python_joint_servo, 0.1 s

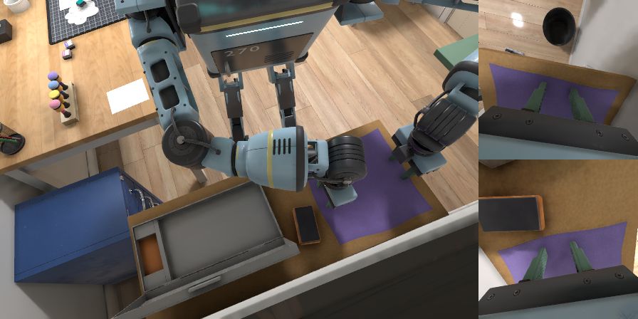R joints 105 -4 -83 75 73 -94 157, 486 97 21, 1 0 -100, -98 -18 0, 45. L joints 130 61 -114 118 -94 74 -23, 445 301 21, 0 0 -100, 98 18 0, 45. Torso joints 367. Base. Camera 684 -78 717, -43 -4 -90, 14 98 -11
right.servo_j([1.834, -0.078, -1.445, 1.301, 1.278, -1.638, 2.743])
right.gripper.move(0.045)
left.servo_j([2.262, 1.061, -1.995, 2.056, -1.632, 1.288, -0.399])
left.gripper.move(0.045)
torso.move(0.367)
base.move(0.000, 0.000, 0.000)

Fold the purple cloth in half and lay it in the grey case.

right.servo_j([1.811, -0.081, -1.458, 1.283, 1.258, -1.616, 2.733])
left.servo_j([2.231, 1.053, -2.002, 2.042, -1.657, 1.262, -0.399])
